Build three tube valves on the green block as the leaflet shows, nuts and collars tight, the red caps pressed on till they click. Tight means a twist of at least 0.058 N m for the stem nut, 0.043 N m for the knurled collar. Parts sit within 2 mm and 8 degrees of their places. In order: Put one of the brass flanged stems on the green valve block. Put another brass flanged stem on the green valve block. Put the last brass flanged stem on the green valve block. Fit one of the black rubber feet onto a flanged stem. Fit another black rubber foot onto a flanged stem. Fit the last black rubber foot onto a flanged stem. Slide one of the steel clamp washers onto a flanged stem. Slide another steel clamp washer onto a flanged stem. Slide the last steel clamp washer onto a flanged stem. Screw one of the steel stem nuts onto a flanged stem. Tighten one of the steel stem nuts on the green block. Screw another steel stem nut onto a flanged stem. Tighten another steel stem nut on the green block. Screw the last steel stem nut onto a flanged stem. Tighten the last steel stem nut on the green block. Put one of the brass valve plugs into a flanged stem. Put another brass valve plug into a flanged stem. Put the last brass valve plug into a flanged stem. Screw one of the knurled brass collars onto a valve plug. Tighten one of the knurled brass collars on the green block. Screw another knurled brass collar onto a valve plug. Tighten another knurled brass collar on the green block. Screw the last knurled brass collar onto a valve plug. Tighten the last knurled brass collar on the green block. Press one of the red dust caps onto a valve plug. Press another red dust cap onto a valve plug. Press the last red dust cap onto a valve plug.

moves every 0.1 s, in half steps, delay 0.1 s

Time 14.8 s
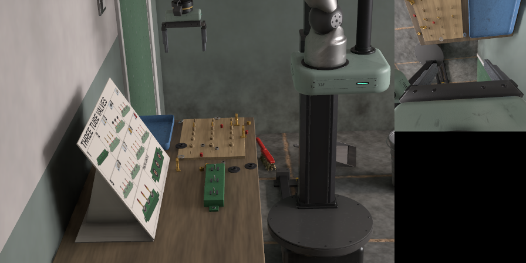C525 R478665761500600500400500506110e559571781

hold
B503500500
B509500500
B518500500
B528500500
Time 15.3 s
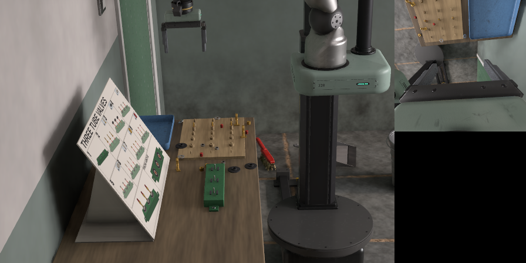C525 R478665758500600500400500506110e559571780

B537500500
B545501501
B551501501
B556500500
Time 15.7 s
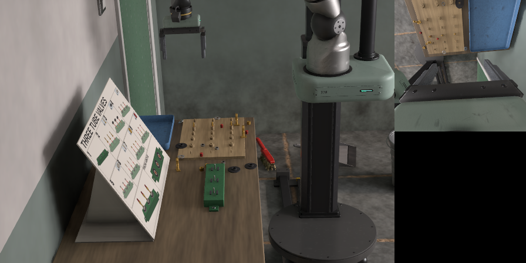C525 R477665741500600500400500506110e558571764

B561500500
B564500500
B566500501
B567501501
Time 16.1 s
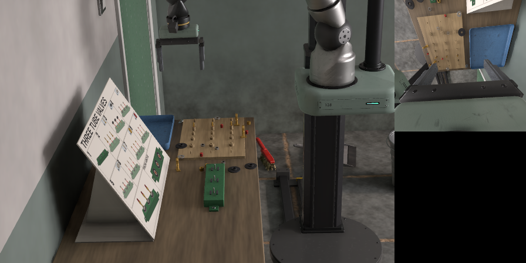C525 R476665713500600500400500506110e557571737

B567501500
B565500500
B562500500
B557500501
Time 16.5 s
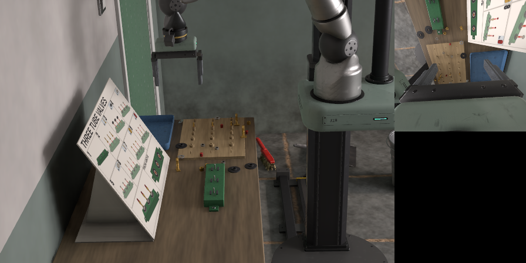C525 R474665683500600500400500506110e555571707

B551500501
B545500500
B538500500
B530500500
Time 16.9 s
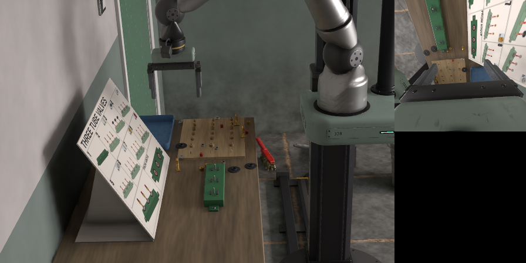C525 R473665661500600500400500505110e554571684

B521500500
B511500500
hold
hold
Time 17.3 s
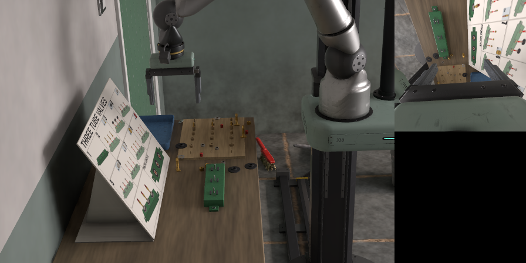C525 R473665653500600500400500505110e553571674

hold
hold
hold
R498526508500524500460
R497554518500552500460
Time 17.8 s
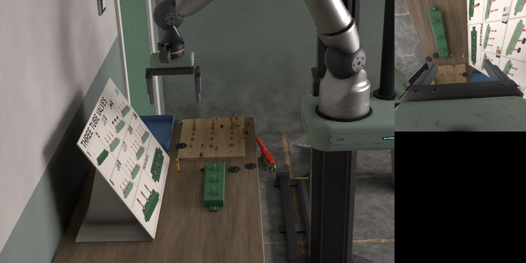C525 R473665653500600500400500505110e553571674

R494576525500570500460
R494584528500580500460
R495590529500584500460
R496590531500584500479
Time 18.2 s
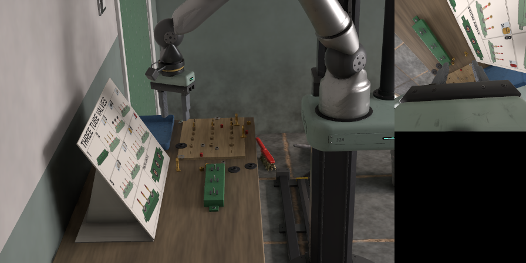C525 R472680658500600500415500553039e548575670

R496590531500584500500
R495586529501582502500
R496572524501568502500
R496552517500550500500
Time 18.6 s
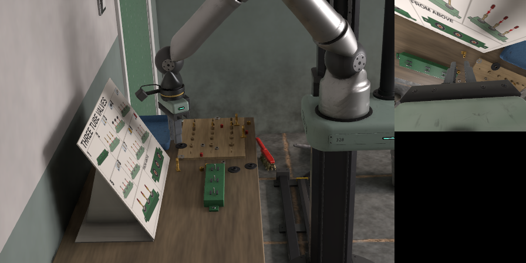C525 R470700665500600500465500594018e539583664

R497528511500528500500
hold
hold
hold
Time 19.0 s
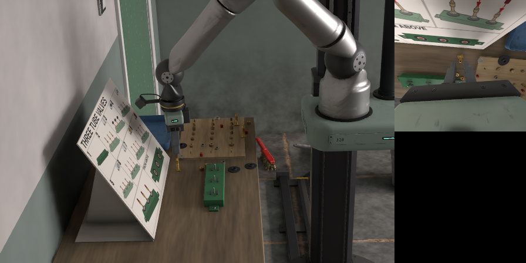C525 R470708667500600500489500599018e535587661

R502518499
R502536499
R500540500
R500532500
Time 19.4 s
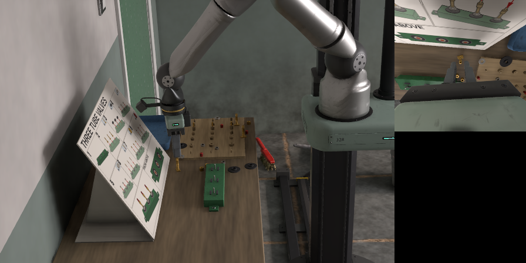C525 R470712667500600500488500599018e533588661

R500522500
R500514500
hold
R500502500
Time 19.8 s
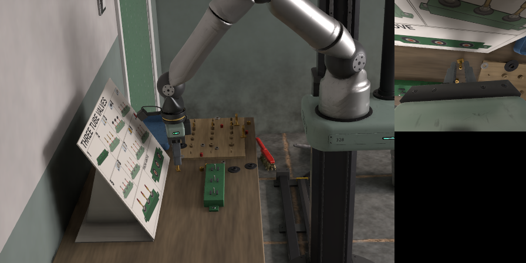C525 R470717667500600500488500599018e530591661

R500500500498500501482
hold
hold
hold
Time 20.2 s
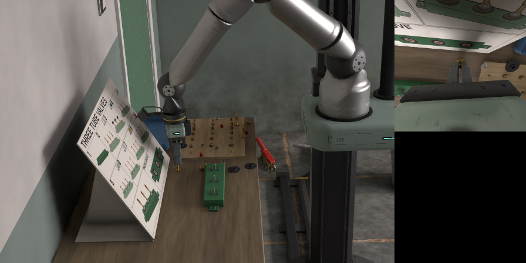C525 R470717667500600500488500599006e530591661

hold
hold
R508484486500502500500
R518470468500506500500
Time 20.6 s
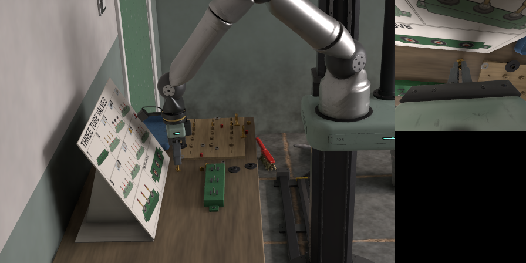C525 R470717667500600500488500599006e530591661

R532470445500512500500
R540478428502516499500
R544480423502518499500
R545478420500518500500
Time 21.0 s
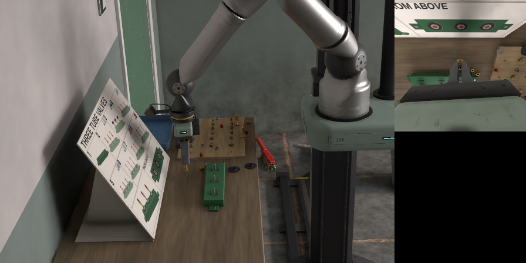C525 R478711654500600500498500600006e539587655

R545480420500518500500
R545480420500516500500
R545480420500516500500
R542480424500516500500
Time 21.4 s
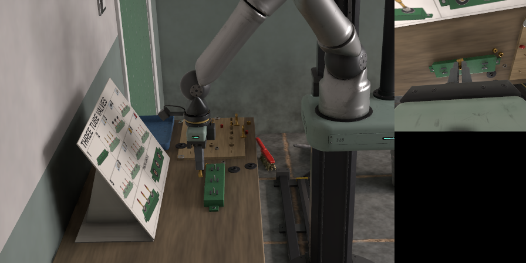C525 R488706636500600500512500599006e550584647

R535484436500514500500
R525488454499510498500
R514494477499506498500
R503498493
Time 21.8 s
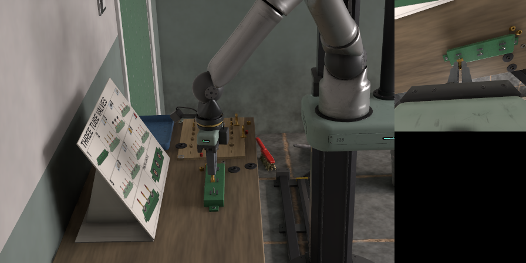C525 R495703624500600500521500598006e559583642

R500500500
hold
hold
hold
R498516501501504502500
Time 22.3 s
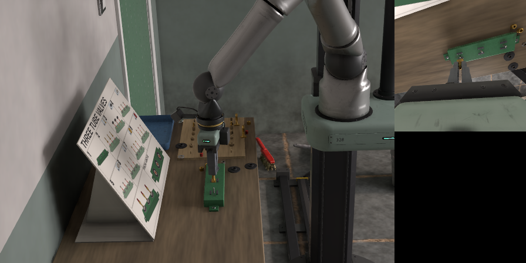C525 R495703623500600500522500598006e559583642

R498532501501508502500
R499530498
R500518500
hold
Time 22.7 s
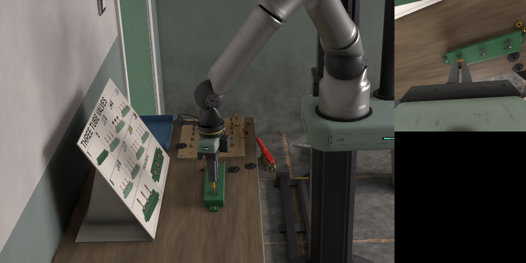C525 R495708623500600501525500597006e557585640

R500502500
hold
hold
R500510500
R500518500
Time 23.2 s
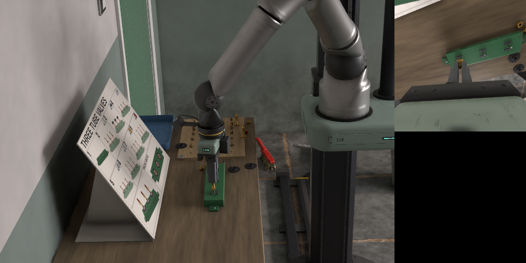C525 R495709623499600500525500597006e557586639

R500516500
R500510500
hold
hold
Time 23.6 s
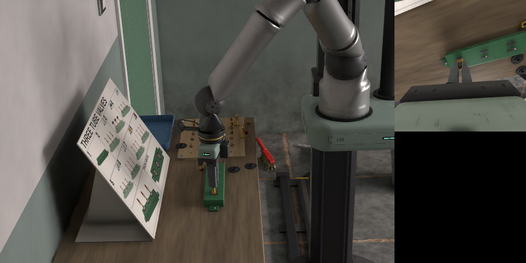C525 R495712623499600500525500597006e555587638

R500502500500500500512
hold
hold
hold
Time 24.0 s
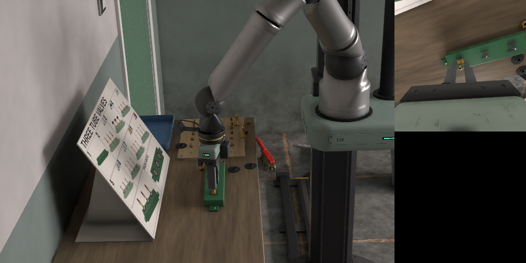C525 R495712623499600500525500597018e555587638

R500496500
R500472500
R500446500
R500440500
R500450500
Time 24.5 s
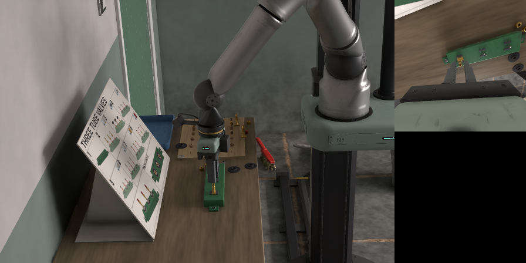C525 R495706623499600500525500597018e558584641

R500470500
hold
hold
hold
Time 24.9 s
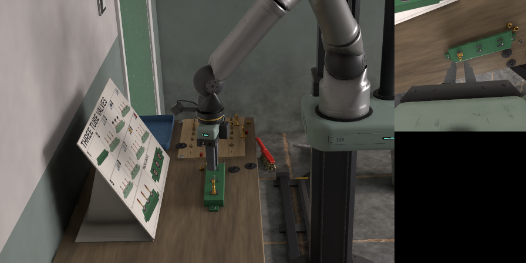C525 R495699623499600500525500597018e561581643

hold
B508500500
B519500500
B524500500
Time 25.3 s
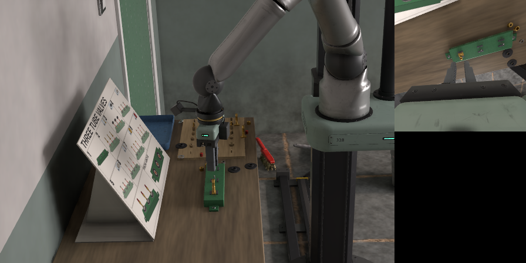C525 R495699622499600500525500597018e561581642

B517500500
hold
hold
hold
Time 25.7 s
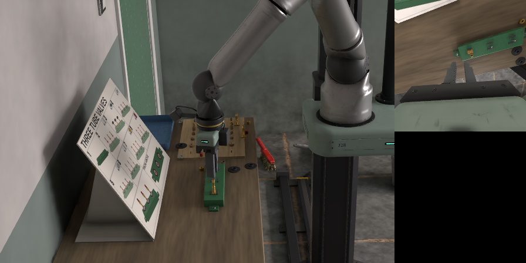C525 R494699615499600501525500597018e561581635

hold
hold
R508502532500504500500
R517504565500510500500
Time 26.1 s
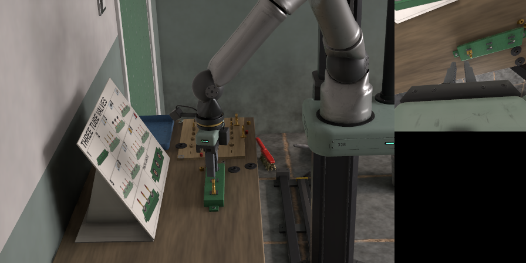C525 R495699616499600500525500597018e561581635

R523504587500514500500
R527506596500516500500
R529508602500516500500
R528508605500516500500
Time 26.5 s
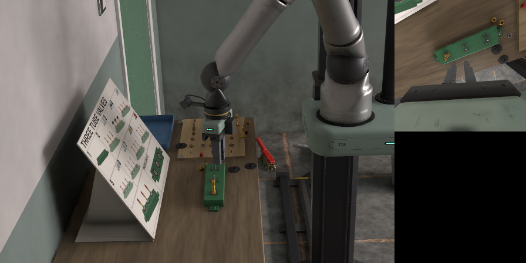C525 R500700636499600500536500593018e561576643

R529508602500516500500
R529506602500516500500
R527506603502516499500
R529506602501516497500
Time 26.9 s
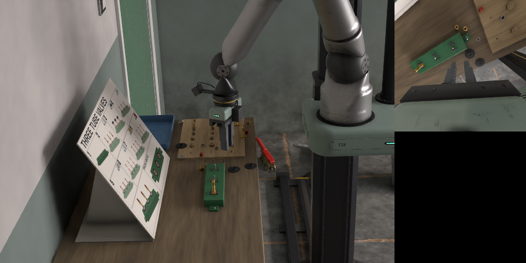C525 R506702659499600500547501588018e561571654

R529506602500516500500
R527508603500516500500
R529508602502516499500
R529508602502516499500
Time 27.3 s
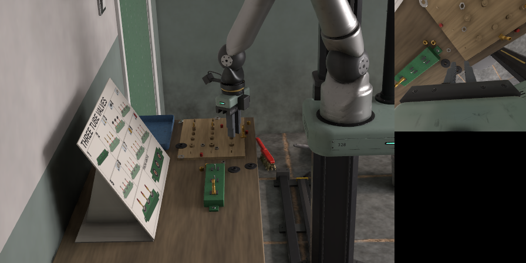C525 R512704683500600500558501582018e559569664

R529506602500516500500
R525506600500516500500
R522506585502514499500
R519506564502510499500
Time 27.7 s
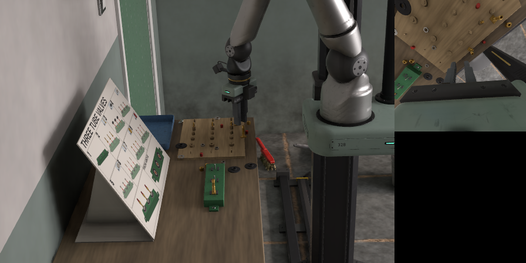C525 R518705705500600499567501574018e555568675

R510502534
R502500511
hold
hold
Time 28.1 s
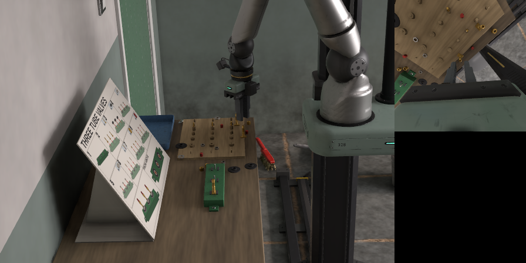C525 R520705711500600500570500572018e553569678

R500520500500502500500
R500536500
R498538501
R500532500
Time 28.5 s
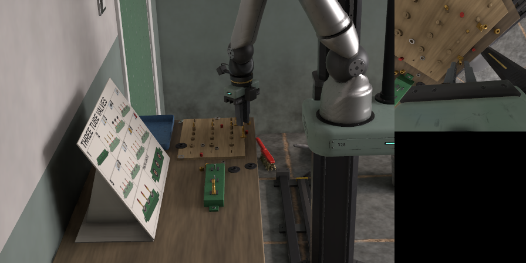C525 R520711711500600500570500571018e548571679

R500522500
R500514500
hold
R500502500
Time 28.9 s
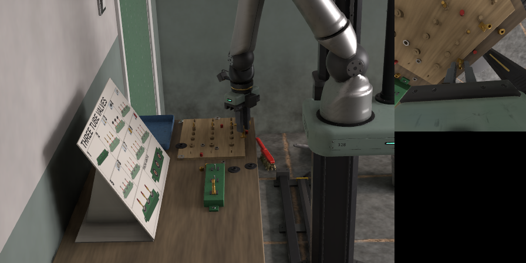C525 R520715712500600500570500571018e543574682

hold
R500500500500500500482
hold
hold
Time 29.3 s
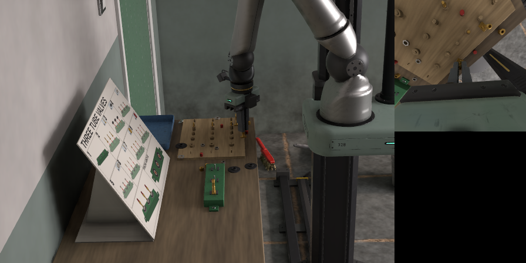C525 R520715711500600500570500571006e543574682

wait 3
R494486483500490500500
R486474459500480500500
R479476436500468500500
R471484419500458500500
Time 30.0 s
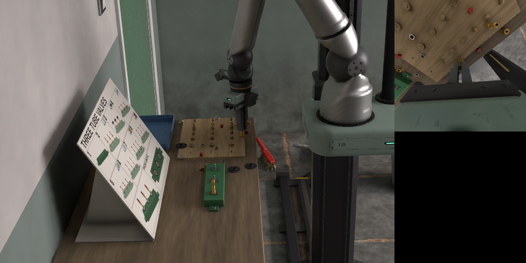C525 R518712707500600500564500576006e546572679

R467488410500454500500
R468488407500454500500
R469488409500452500500
R469488409500452500500
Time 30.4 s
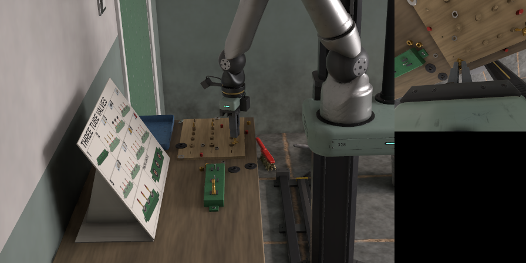C525 R512709688500600500535500594006e551571669

R469488409498454501500
R469490409498454501500
R467490410500454500500
R469488409500454500500
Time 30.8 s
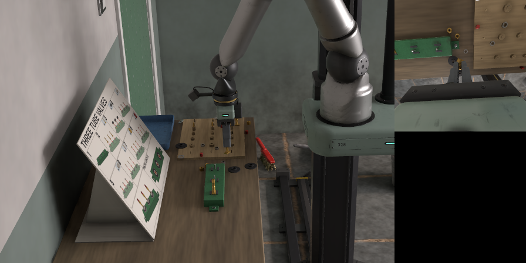C525 R505706667500600500499500600006e554572661

R469488409500454500500
R469488413498454501500
R475492426497462499500
R483494447499472498500
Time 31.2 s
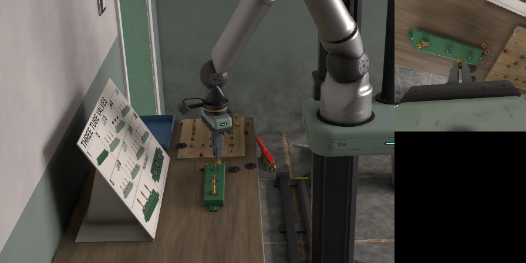C525 R498704647500600500464499593006e554574654

R489496471500484500500
R496498490
hold
hold
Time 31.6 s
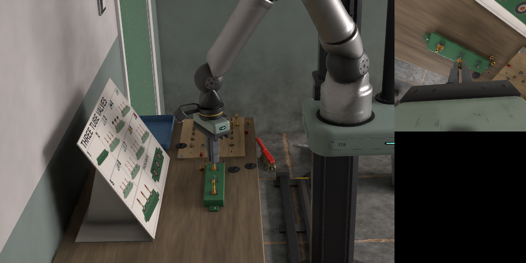C525 R496703640500600500451500587006e553575652

R498518501500502500500
R498534501500504500500
R500530500
R500518500
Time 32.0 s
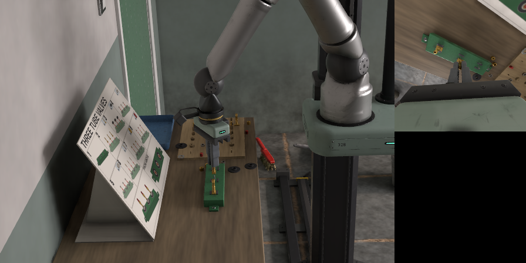C525 R495707640500600500453500588006e551577651

hold
hold
hold
R500510500
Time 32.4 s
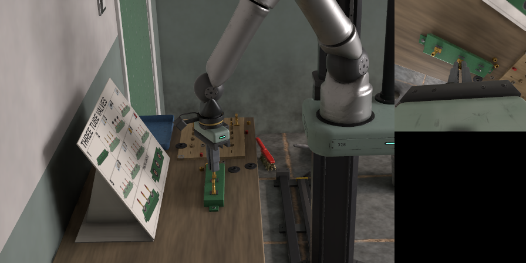C525 R495709640500600500453500588006e549578650

R500518500
R500516500
R500510500
hold
